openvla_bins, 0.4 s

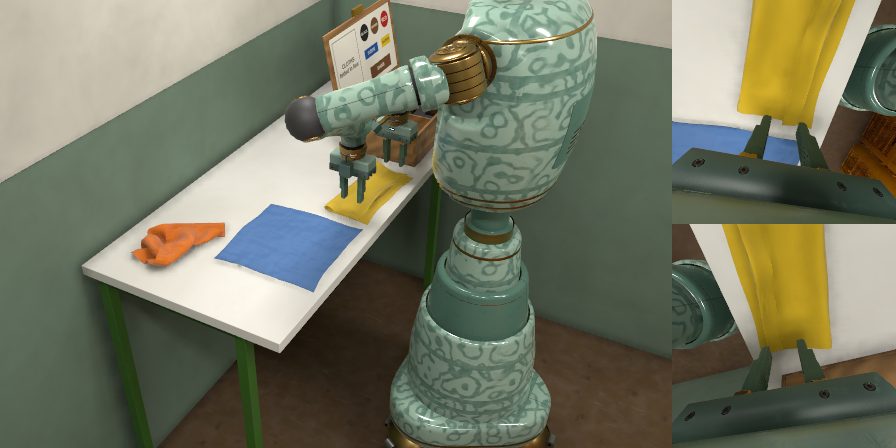R 164 -180 2035, 1 82 57, -85 -29 44, 36. L 42 -74 1883, 0 82 57, 87 28 -41, 36. Base. Camera 1075, 0 -82 -57

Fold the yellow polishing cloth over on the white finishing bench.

118 126 138 128 129 129 83 118 126 137 128 131 130 83 128 128 128
